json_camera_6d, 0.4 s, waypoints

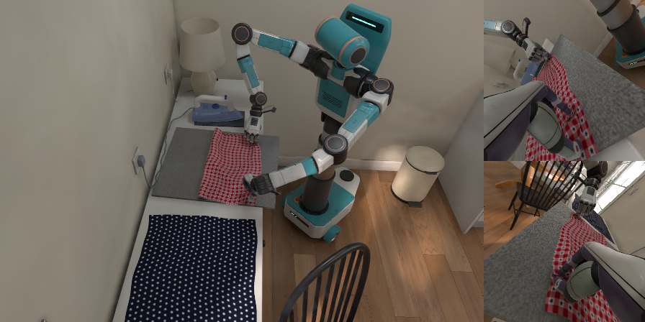R 68 -101 1900, -3 70 71, -22 69 -69, 0, tips 21 39 120, 21 59 122, 7 36 87, -9 31 82, -19 33 74. L 35 140 1661, -35 63 69, -2 73 -68, 31, tips 14 -2 122, 22 -60 122, 7 -36 87, -9 -31 79, -19 -32 72. Camera 1309, 2 -70 -71
{"right": {"position": [0.068, -0.101, 1.900], "rotation": [0.976, 0.175, -0.133, -0.218, 0.688, -0.692], "gripper": 0.000, "thumb": [0.021, 0.039, 0.120], "index": [0.021, 0.059, 0.122], "middle": [0.007, 0.036, 0.087], "ring": [-0.009, 0.031, 0.082], "little": [-0.019, 0.033, 0.074]}, "left": {"position": [0.035, 0.140, 1.661], "rotation": [0.936, 0.257, 0.240, -0.024, 0.729, -0.684], "gripper": 0.031, "thumb": [0.014, -0.002, 0.122], "index": [0.022, -0.060, 0.122], "middle": [0.007, -0.036, 0.087], "ring": [-0.009, -0.031, 0.079], "little": [-0.019, -0.032, 0.072]}}

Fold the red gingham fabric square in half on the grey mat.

{"right": {"position": [0.068, -0.101, 1.901], "rotation": [0.976, 0.173, -0.130, -0.215, 0.691, -0.690], "gripper": 0.025, "thumb": [0.018, 0.007, 0.122], "index": [0.021, 0.059, 0.122], "middle": [0.007, 0.036, 0.087], "ring": [-0.009, 0.031, 0.081], "little": [-0.018, 0.033, 0.075]}, "left": {"position": [0.036, 0.141, 1.662], "rotation": [0.937, 0.256, 0.238, -0.025, 0.730, -0.683], "gripper": 0.026, "thumb": [0.013, -0.006, 0.122], "index": [0.022, -0.059, 0.122], "middle": [0.007, -0.036, 0.087], "ring": [-0.009, -0.031, 0.078], "little": [-0.018, -0.033, 0.072]}}
